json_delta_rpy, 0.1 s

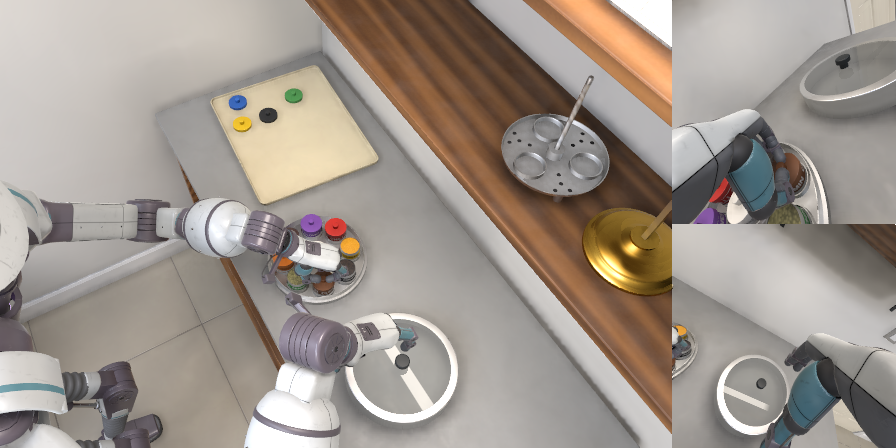R 705 -294 272, 0 0 -100, 100 0 0, 119, tips 21 -14 152, 30 130 154, 6 130 155. L 729 -5 47, 7 -2 -100, -95 30 -7, 3, tips 24 -40 131, 27 -70 134, 9 -56 78. Base. Camera 490 -639 1353, 21 50 -84, 92 -40 0

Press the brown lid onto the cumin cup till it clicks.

{"left": {"position": {"x": 0.1, "y": 0.0, "z": 4.7}, "grip": 0.03, "thumb": {"thumb_x": -0.1, "thumb_y": 1.1, "thumb_z": 0.1}, "index": {"index_x": -0.1, "index_y": -1.0, "index_z": 0.0}}}
